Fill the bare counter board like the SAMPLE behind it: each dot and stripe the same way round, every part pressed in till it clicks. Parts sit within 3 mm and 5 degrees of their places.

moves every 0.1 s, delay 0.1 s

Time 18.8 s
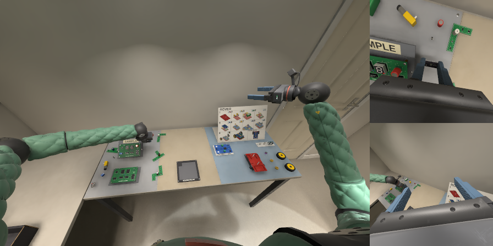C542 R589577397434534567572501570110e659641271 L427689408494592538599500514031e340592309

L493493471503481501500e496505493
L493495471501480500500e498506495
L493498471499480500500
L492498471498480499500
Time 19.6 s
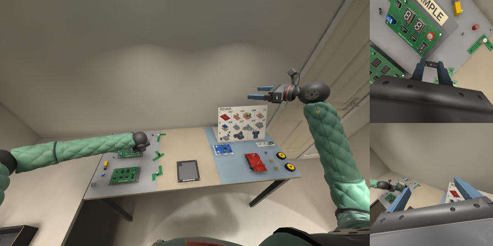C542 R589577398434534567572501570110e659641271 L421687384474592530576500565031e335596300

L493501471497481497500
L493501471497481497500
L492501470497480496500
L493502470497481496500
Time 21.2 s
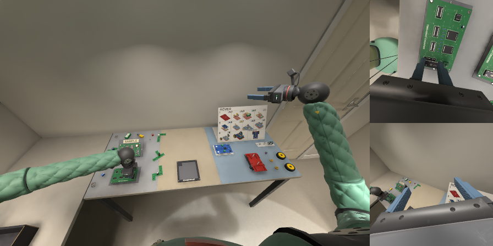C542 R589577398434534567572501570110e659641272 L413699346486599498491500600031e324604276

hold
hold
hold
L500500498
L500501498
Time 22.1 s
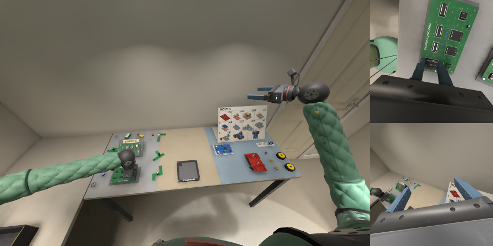C542 R589577398434534567572501570110e659641272 L413702345486599498491500600031e325605276

L500502499
hold
hold
L499505499
L499509499
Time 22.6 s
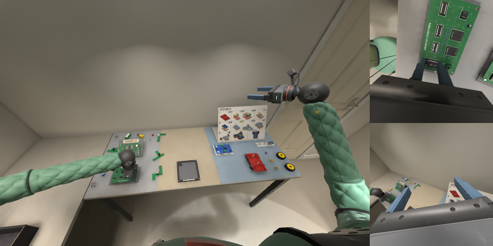C541 R589577398434534567572501570110e659641272 L413702346486599499491500600031e325605276

L498512498
L498514499
L498515499
L498516499
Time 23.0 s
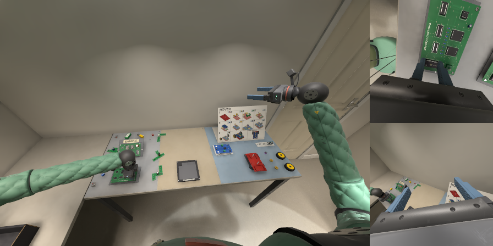C541 R589577399434534567572501570110e658641274 L413703347486599499491500600031e325606278

hold
L498515499
L499510499
L499505499
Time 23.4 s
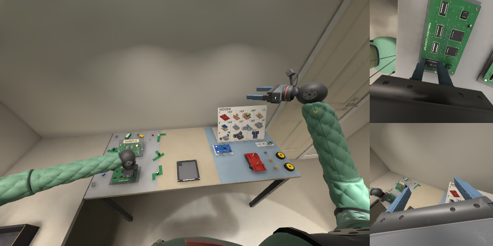C541 R589578399434534567572501570110e658641274 L413703347486599499491500600031e325606278

L499501499
L499498499
L500497499
hold
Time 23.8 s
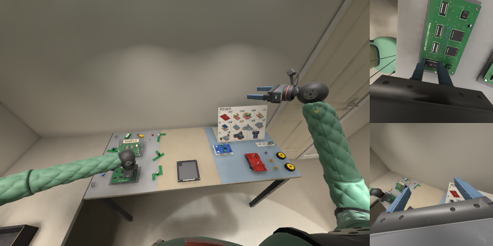C542 R589577398434534567572501570110e659641272 L413702345486599498491500600031e325606276

hold
hold
L500497499500499500510
L500497499500499500506
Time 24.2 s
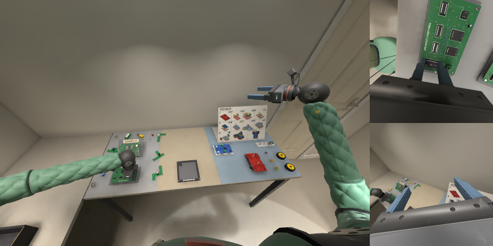C542 R589577398434534567572501570110e659641272 L413703345486599498490500600035e325606276

hold
hold
L499499499
L499497499
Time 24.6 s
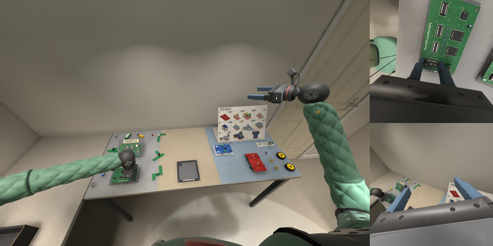C542 R589577398434534567572501570110e659641272 L413702345486599498490500599037e325606276

L499493500
L501485507500500501500e502494511
L502479517500499503500
L505475531500497506500
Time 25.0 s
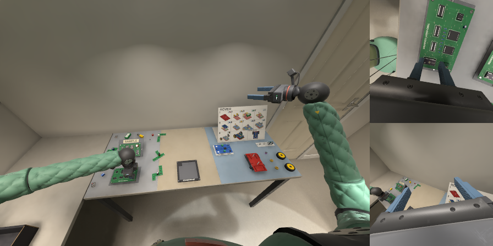C541 R589577398434534567572501570110e659641272 L414696350483599498489500599037e326604279

L506475542499496510493
L507479551498496512500
L507485553498496512500
L508490554498495512500
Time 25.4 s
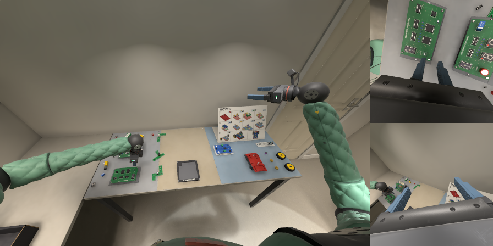C542 R589577398434534567572501570110e659641272 L416689369470595494484501599030e336605296

L507493553498495512500e542503552
L507495552498495512500
L507496555498496512500
L507498554498496511500
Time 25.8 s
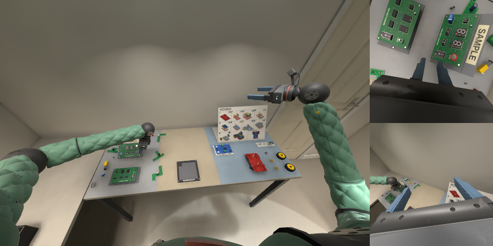C542 R589577397434534567572501570110e659641271 L420687394453587487476501597030e353606316

L506498553498496511500
L507500554498496512500
L507503553498496512500e564498544
L507507551497496511500
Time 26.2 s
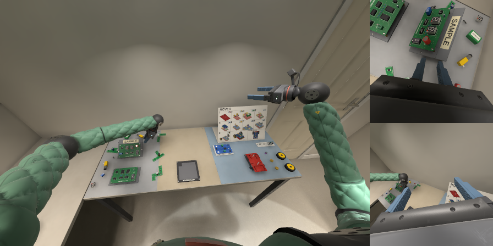C542 R589577397434534567572501570110e659641271 L423688417440578480469501595030e375606332

L506511547497496510500
L504520531498497509500
L501525517499498508500
L498522505500499505500
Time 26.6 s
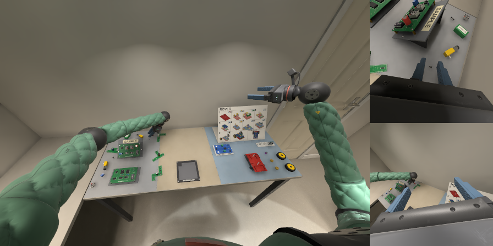C542 R589577397434534567572501570110e658641270 L425695428433569474465501594030e397608342

L498516500500499502500
L498509499
hold
L500499499
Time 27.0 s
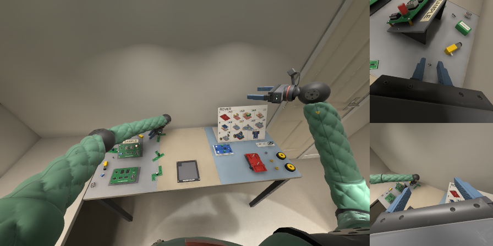C542 R589577397434534567572501570110e658641271 L424700429432568473464500593030e402611343

hold
hold
hold
L494505496500499500494
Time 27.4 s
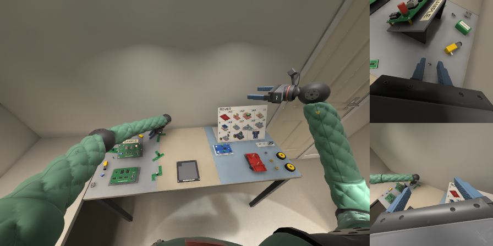C542 R589577397434534567572501570110e658641271 L425700429432568474464500593030e402611343

L490511494500497500500
L490514495500497500500
L495511497
L499508498
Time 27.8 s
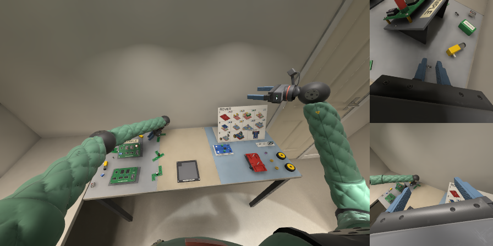C542 R589577397434534567572501570110e658641271 L422705428433568471461500592024e403614342

L499503498
hold
L499499498
hold
hold
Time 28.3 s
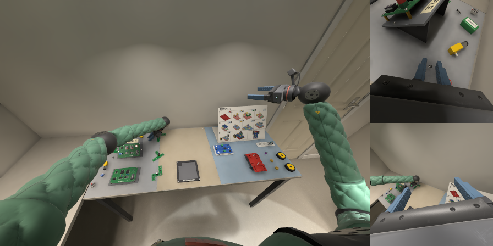C542 R589577397434534567572501570110e658641271 L422706428432568471461500592024e404614341

L499498499500499500476
hold
hold
hold
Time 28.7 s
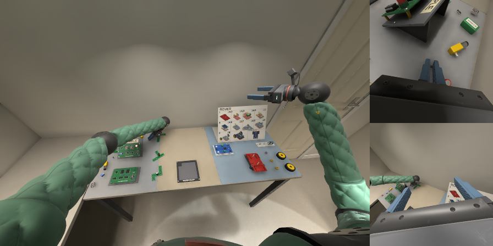C542 R589577397434534567572501570110e658641271 L422706428433568471460500592008e404614341

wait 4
L500498498
hold
hold
hold
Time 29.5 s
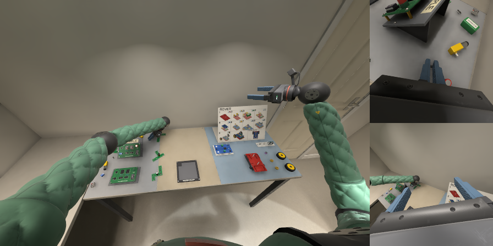C542 R589577397434534567572501570110e658641271 L422706427433568471460500592008e404614341

L498486497
L497473495501501499500e489487503
L495460492502502497500
L493453487502503495500
L488454479502504493500e455479490
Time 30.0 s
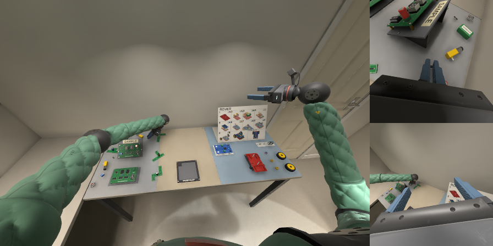C542 R588577397434534567572501570110e658641270 L421695425434570474463499593008e389607339

L482460469502504493500e450469490
L478473460501504494500e451462489
L476483455500504495500e454471483
L474490451500504496500e455485474
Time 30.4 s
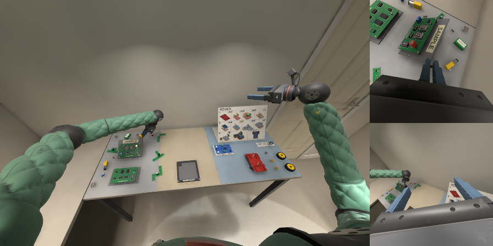C542 R589577397434534567572501570110e659641271 L414681413438576481469499595008e366593332

L473496451500504497500e459495470
L473499451500504498500e463496470
L473501450500505500500
L474503450499505501500
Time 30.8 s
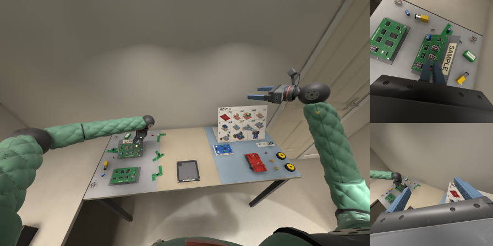C542 R589577397434534567572501570110e659641271 L404679393440579485475499597008e347590318

L473507450499505503500
L473510450499504504500
L475514453499504505500e482502477
L476519456498504505500e486502481
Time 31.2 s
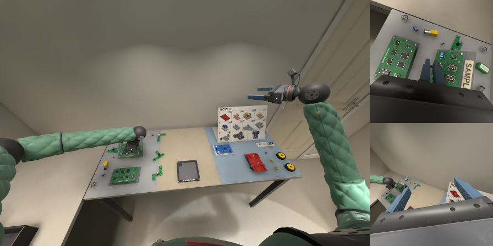C542 R589577398434534567572501570110e659641271 L392683371435575489483499599008e336590306

L478524458498505506500
L481525464499504506500
L485523470500503506500
L490518480500502504500
